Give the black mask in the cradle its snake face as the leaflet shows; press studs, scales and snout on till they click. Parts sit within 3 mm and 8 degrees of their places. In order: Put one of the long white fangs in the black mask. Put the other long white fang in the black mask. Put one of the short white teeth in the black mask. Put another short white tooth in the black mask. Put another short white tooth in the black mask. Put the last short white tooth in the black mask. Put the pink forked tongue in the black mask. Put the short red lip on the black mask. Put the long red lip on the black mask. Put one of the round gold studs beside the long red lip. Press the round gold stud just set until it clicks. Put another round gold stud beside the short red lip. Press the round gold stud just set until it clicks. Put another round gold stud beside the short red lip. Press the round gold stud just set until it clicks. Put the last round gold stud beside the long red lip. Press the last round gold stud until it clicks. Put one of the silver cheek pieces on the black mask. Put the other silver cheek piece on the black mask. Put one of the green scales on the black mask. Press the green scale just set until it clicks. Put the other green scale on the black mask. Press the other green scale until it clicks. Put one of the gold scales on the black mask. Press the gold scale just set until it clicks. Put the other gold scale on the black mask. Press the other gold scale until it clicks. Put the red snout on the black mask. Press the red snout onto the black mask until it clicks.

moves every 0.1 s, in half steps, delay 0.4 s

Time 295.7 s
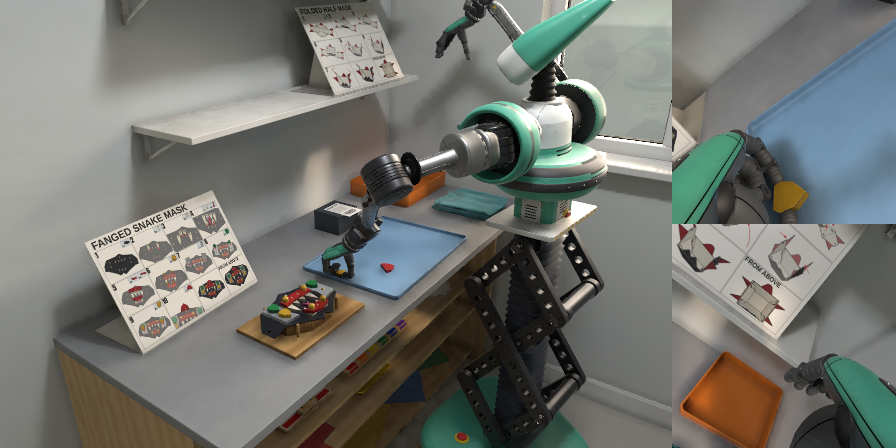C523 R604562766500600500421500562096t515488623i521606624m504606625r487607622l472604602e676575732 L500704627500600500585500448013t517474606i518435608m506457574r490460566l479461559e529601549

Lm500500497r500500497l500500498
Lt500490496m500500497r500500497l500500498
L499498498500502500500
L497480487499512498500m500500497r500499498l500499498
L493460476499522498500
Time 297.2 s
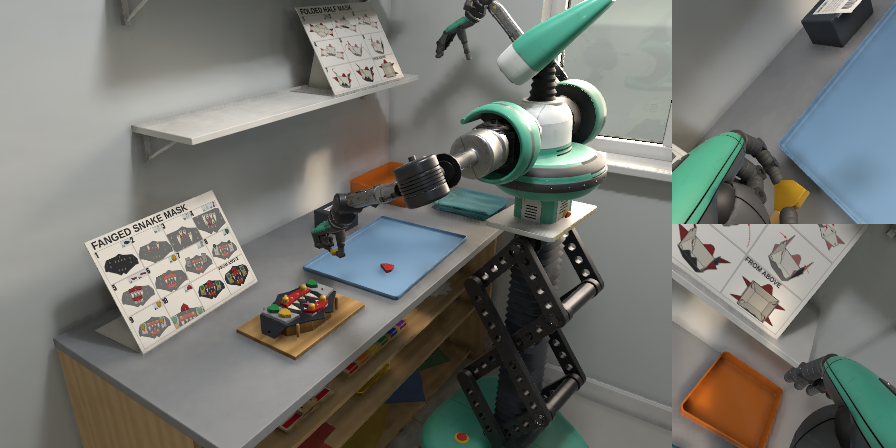C523 R604562766500600500421500562096t515488623i521606624m504606625r487607622l472604602e676575732 L496679612502600498555498416012t518472607i518435608m506456563r490458557l478459551e545594527

L489500458499538496500
L489498458500540498500
L489498458500540498500
L487500458500538498500
L487502458500538498500
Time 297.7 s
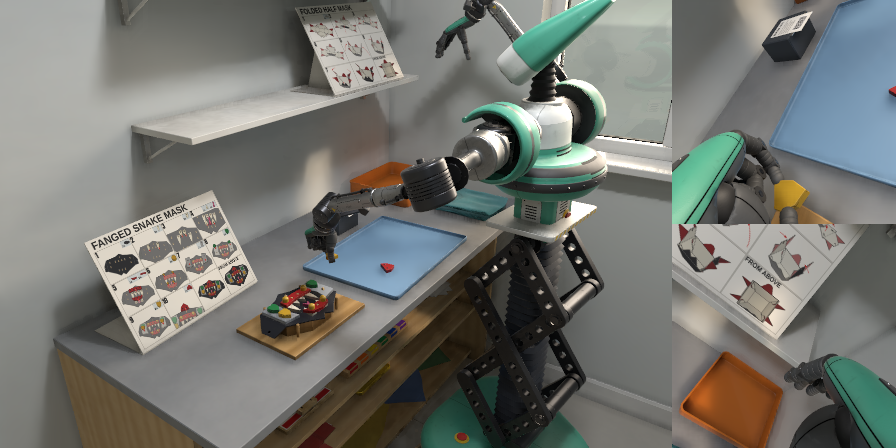C523 R604562766500600500421500562096t515488623i521606624m504606625r487607622l472604602e676575732 L493678601504600498523497403012t518472607i518435608m506455563r490457556l478458551e548595524

L487506458499538498500
L489518460499536496500
L490530465499532496500
L493542478500520498500
L496546491
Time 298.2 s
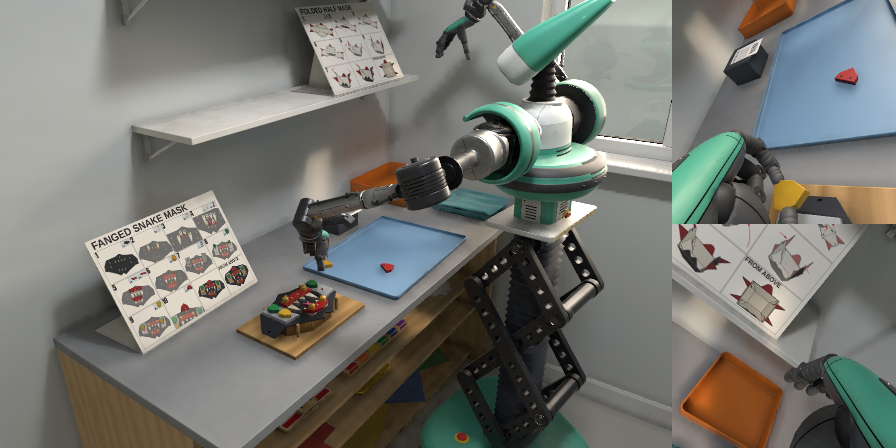C523 R604562766500600500421500562096t515488623i521606624m504606625r487607622l472604602e676575732 L490678589505600497487498401012t518472607i518435608m506455563r490457556l478458551e546595526

L500534498
hold
hold
hold
hold
